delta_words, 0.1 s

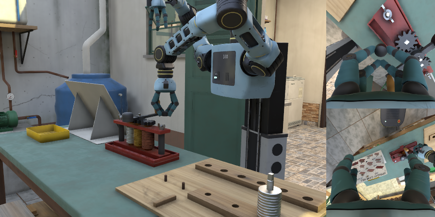R -25 -167 1466, 0 100 0, 31 0 -95, 112, tips 19 -66 131, 19 66 131, -19 66 131, -19 -66 131. L 7 191 1152, -1 100 0, -100 -1 -2, 19, tips 18 18 130, 19 -17 131, -19 -5 130, -19 5 130. Base. Camera 363, 0 15 99, 100 0 0

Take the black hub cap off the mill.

R left 1 tipaway 0 L right 41 down 51 away 14 cw 9 tipright 1 close 15t500485494i500524488m500523486r500477486 B500500500
